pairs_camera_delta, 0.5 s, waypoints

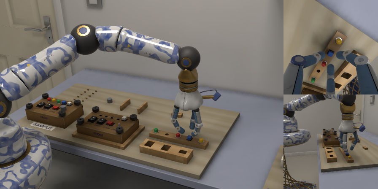R 158 115 1317, 7 90 44, -48 42 -77, 30, tips 0 -23 147, 20 12 147, -20 11 146. Base. Camera 766, -7 -90 -44

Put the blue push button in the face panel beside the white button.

position x=+2 y=+22 z=+11 grip=+1 thumb thumb_x=+0 thumb_y=+1 thumb_z=+0 index index_x=+0 index_y=+0 index_z=+0 middle middle_x=+0 middle_y=+0 middle_z=+0 | base forward=+0 left=+0 turn_left=+0.0
